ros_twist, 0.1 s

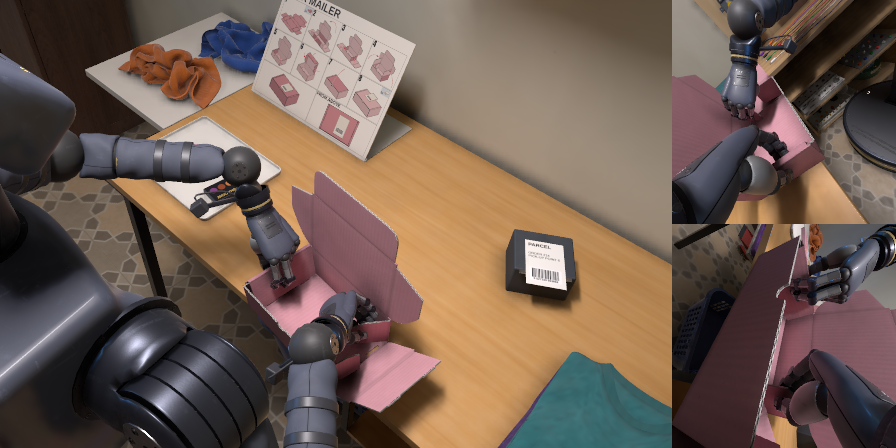R 472 -169 822, 51 -41 -75, 63 77 0, 0, tips 14 38 124, 19 51 125, 3 49 125, -13 48 121, -28 49 109. L 470 40 836, 1 6 -100, 25 97 6, 14, tips 15 -43 124, 23 -72 124, 6 -74 124, -11 -43 56, -22 -42 51. Base. Camera -72 -449 1752, 58 37 -73, 57 -82 4

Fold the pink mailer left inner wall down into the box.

right_twist: {linear: {x: 0.000, y: 0.000, z: 0.000}, angular: {x: 0.00, y: 0.00, z: 0.00}}
right_gripper: {position: 0.000}
right_thumb: {thumb_x: 0.000, thumb_y: 0.000, thumb_z: 0.000}
right_index: {index_x: 0.000, index_y: 0.000, index_z: 0.000}
right_middle: {middle_x: 0.000, middle_y: 0.000, middle_z: 0.000}
right_ring: {ring_x: 0.000, ring_y: 0.000, ring_z: 0.000}
right_little: {little_x: 0.000, little_y: 0.000, little_z: 0.000}
left_twist: {linear: {x: 0.002, y: 0.006, z: -0.027}, angular: {x: 0.07, y: -0.01, z: 0.01}}
left_gripper: {position: 0.000}
left_thumb: {thumb_x: 0.000, thumb_y: 0.000, thumb_z: 0.000}
left_index: {index_x: 0.000, index_y: 0.000, index_z: 0.000}
left_middle: {middle_x: 0.000, middle_y: 0.000, middle_z: 0.000}
left_ring: {ring_x: 0.000, ring_y: 0.000, ring_z: 0.000}
left_little: {little_x: 0.000, little_y: 0.000, little_z: 0.000}
cmd_vel: {linear: {x: 0.000, y: 0.000}, angular: {z: 0.00}}
